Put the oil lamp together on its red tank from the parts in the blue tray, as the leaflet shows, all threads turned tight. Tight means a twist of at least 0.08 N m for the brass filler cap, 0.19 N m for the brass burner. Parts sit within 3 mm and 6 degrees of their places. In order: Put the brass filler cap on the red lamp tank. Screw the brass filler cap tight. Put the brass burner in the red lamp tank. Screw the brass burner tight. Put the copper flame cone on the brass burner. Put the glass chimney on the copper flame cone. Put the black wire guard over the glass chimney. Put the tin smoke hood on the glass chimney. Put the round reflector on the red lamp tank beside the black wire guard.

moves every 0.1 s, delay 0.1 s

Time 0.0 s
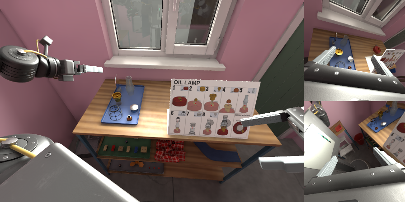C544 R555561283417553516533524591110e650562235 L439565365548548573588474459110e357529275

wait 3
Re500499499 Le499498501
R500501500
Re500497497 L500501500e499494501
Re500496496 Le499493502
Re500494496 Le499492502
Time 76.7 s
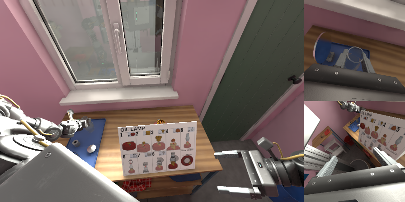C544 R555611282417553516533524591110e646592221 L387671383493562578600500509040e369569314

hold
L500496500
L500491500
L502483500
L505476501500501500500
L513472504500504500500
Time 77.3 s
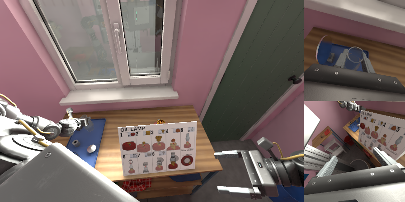C544 R555611282417553516533524591110e646592221 L388666383493562578600501509040e368567313

L524473507500508500500
L537473510500512500500
L547472512500514499500
L553472512500515499500
L554474511500515500500
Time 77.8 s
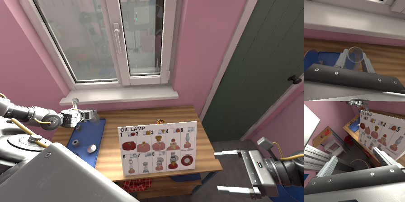C544 R555611282417553516533524591110e646592221 L405652388507562578600500491040e366559311

L555476510500516500500
L557478509500516499500
L557481507500516499500
L557483505500515500500
L558485503500515500500
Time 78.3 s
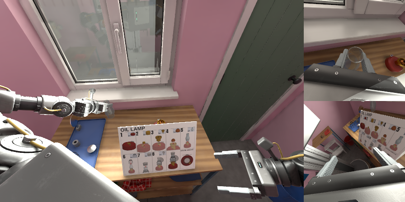C544 R555611282417553516533524591110e646592221 L434641392529562573593500464040e367560314

L560487502500516500500e515512520
L561490500500516500500
L561492499500516500500
L560497495500515500500
L560498495500515499500
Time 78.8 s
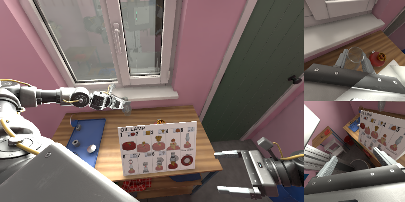C544 R555611282417553516533524591110e646592221 L468635392549562561578501437040e378569327

L559502492500515500500
L560504491500516500500
L559508489500516500500e534515524
L558510487500515500500
L556512486500515500500
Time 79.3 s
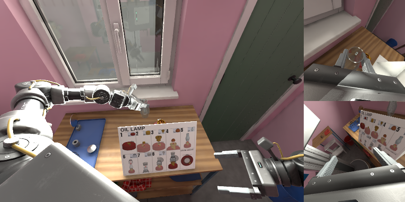C544 R555611282417553516533524591110e646592221 L496638388563562547559500420040e392576337

L553513485500515500500
L545513486500513500500
L535512488500510500500
L523508491500507500500
L514505494500504500500
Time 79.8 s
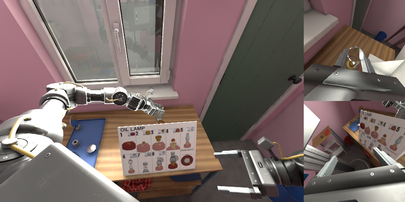C544 R555611282417553516533524591110e646592221 L520645381572562531539501408040e410584345

L506502497
hold
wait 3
L500500499
L500502499
L500503499
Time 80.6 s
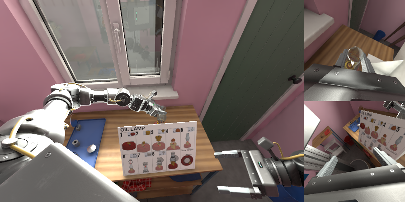C544 R555611282417553516533524591110e646592221 L522645380572562530538500408040e412585345

L500504499
L500505500
L500505500
L500505500
L500505500
